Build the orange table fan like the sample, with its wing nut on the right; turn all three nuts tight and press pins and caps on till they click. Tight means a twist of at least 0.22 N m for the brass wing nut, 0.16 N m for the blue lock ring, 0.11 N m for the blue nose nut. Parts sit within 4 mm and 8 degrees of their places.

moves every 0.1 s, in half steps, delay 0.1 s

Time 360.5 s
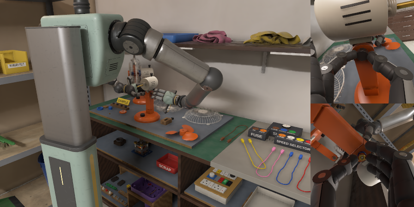C518 R500607607422501563445452432013t500484644i523514646m500514646r477514646e558557496 L482606623581498442444526421015t500517644i523413642m500485646r477413642e374560614

R503502506582500436500
R504500507584500434500
R504496507584500434500
R505496506584500434500
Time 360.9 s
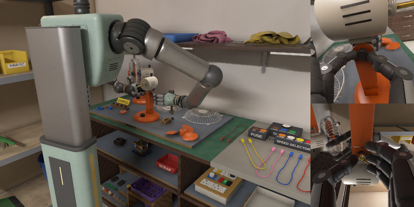C518 R501608609422500563438518423013t500484644i523514646m500514646r477514646e558556499 L482606623581498442444526421015t500517644i523413642m500485646r477413642e374560614

R504494504581502434500
R501492504582502433500
R497492506565500449500e502486526
R490496509532498476500
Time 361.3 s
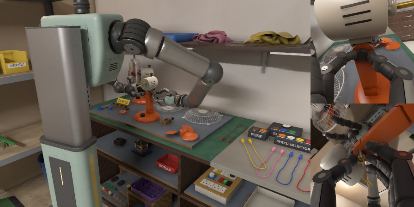C518 R502607610422501563464582455013t500484644i523514646m500514646r477514646e559552503 L482606623581498442444526421015t500517644i523413642m500485646r477413642e373560614

R484498512
R483498511
R485498508
R490498504
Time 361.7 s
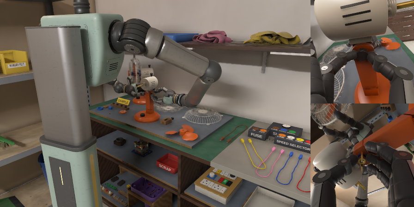C518 R499607613422500563469587461013t500484644i523514646m500514646r477514646e559552507 L482606623581498442444526421015t500517644i523413642m500485646r477413642e374560614

R496498501t500502500i500497500m500497500r500497500
Rt500504500i500496500m500496500r500496500
Ri500496500m500496500r500496500
Rt500504500i500495500m500495500r500496500
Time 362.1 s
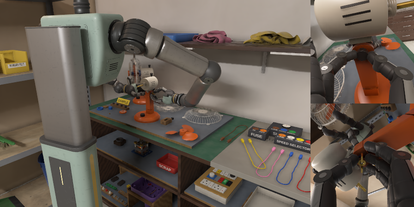C518 R499607613422500563469587461007t500486644i523511646m500511646r477511646e558552508 L482606623581498442444526421015t500517644i523413642m500485646r477413642e374560614

Rt500504500i500496500m500495500r500496500
Rt500499500i500495500m500495500r500496500
Ri500496500m500500499r500495500
Rt500501500i500501500m500499499r500501500
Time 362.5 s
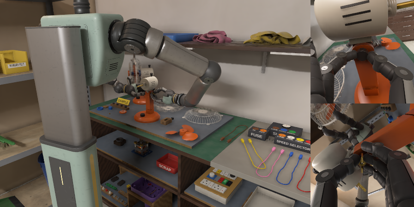C518 R499607613422500563469587461004t500486645i523506647m500508647r477507646e558552507 L482606623581498442444526421015t500517644i523413642m500485646r477413642e374560614

Rt500509496i500498498m500496498r500497498
Rt500516493i500494497m500491497r500494497
Ri500494497
Rt500511495m500491496
R496500496482500513500t500510496m500490496r500494497
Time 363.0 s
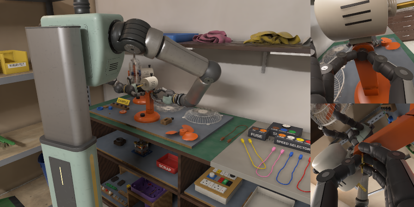C518 R499607613422500563469587461000t500491643i523502644m500508647r477506646e558552507 L482606623581498442444526421015t500517644i523413642m500485646r477413642e374560614

R495504494449500539500
R492504491425500558500t500511495i500499500r500493497
R492504491418500564500t500510495r500494497
R491502490418500567500
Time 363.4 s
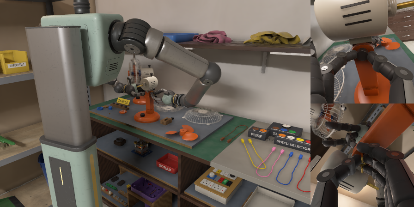C518 R498607613422501563450560438000t500491643i523500643m500508646r477506646e558554505 L482606623581498442444526421015t500517644i523413642m500485646r477413642e374560614

R491500490418500567500
R491498490416500566500t500512495i500499500m500490496r500493497
R491496490416500566500t500514493i500498499m500489495r500492496e498510486
R492494491418500564500t500516492i500497499m500488495r500491496
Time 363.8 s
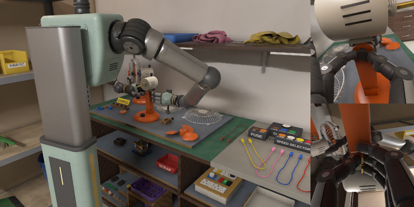C518 R497608611422500563438485423000t500491643i523500643m500507646r477506646e557558500 L482606623581498441444526421015t500517644i523413642m500485646r477413642e374560614

R492492491416500566500m500488494
R493492493416500566500m500487494
R493490493418500567500r500490496
R495490494418500567500
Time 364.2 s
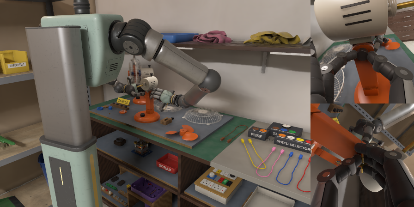C518 R496606609422500563467414460000t500492643i523497642m500507646r477506645e555561495 L482606623581498441444526421015t500517644i523413642m500485646r477413642e373560615

R496488496419500566500
R497488497418500564500e493510495
R497488500416498566500e493510498
R499490499435498551500e492510500
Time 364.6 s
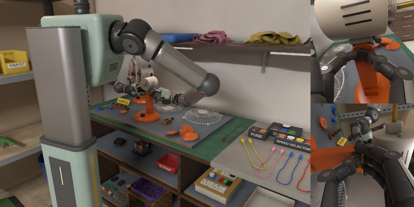C518 R496604609422501563515403519000t500492643i523497642m500507646r477506646e554563493 L482606623581498441444525421015t500517644i523413642m500485646r477413642e373560615

R499494499469500526500e496508501
Rm500485493
hold
R497498497500500500500
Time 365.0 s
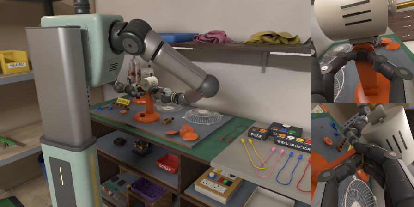C518 R496603609422500563531413539000t500492643i523497642m500508647r477506646e554564492 L482606623581498441444526421015t500517644i523413642m500485646r477413642e373560615

hold
hold
Rt500508497m500492497r500495498
Rt500501500m500499500r500499500
Rt500499500i500501500m500501500r500501500
